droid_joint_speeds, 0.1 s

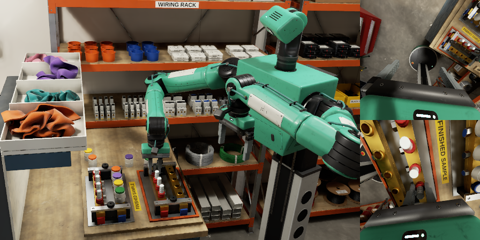R joints 49 59 -71 124 -116 86 -5, 439 -266 92, 1 1 -100, 92 -40 1, 25. L joints 106 43 -82 129 111 -97 88, 401 142 395, 0 0 -100, 0 -100 0, 110. Torso joints 769. Base. Camera 1224 999 1039, -52 -74 -43, -83 55 6

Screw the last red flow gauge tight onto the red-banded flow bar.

[-0.20, -0.05, 0.23, 0.02, -0.07, 0.13, 1.95, 1.00, 0.00, 0.00, 0.00, 0.00, 0.00, 0.00, 0.00, 0.00, 0.000, 0.000, 0.000, 0.00]
